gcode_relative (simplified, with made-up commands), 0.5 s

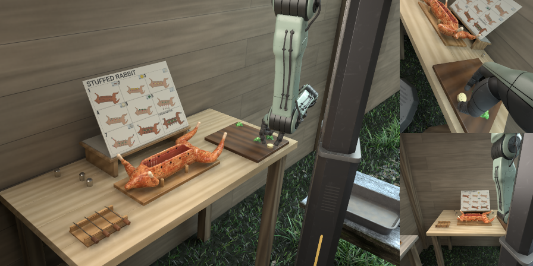R 131 -369 45, 1 1 -100, 99 11 1, 20, tips 19 29 149, 20 84 150, 8 53 89, -14 48 79. Base. Camera -15 1236 839, 25 -86 -44, -95 -30 4

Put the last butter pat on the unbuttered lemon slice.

G91 G1 X0.2 Y0.4 Z-10.2 A0.0 B0.0 C0.0 S20.7
M100 (thumb) 0.1 1.2 -0.4
M100 (index) 0.1 -1.7 0.0
